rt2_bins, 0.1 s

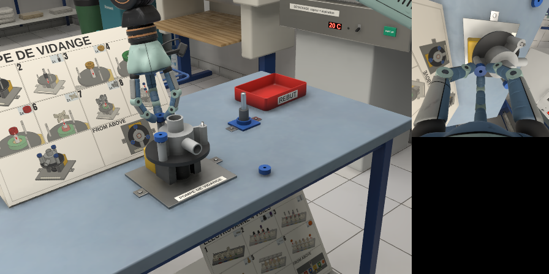R 534 281 128, -19 0 -98, -88 44 18, 19, tips 0 -18 146, 15 11 147, -14 9 146. Base. Camera -247 751 514, 72 -54 -44, -62 -78 -5

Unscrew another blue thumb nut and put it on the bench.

0 128 128 128 136 127 169 247 128 128 128 128 128 128 128 128 128 128 128 128
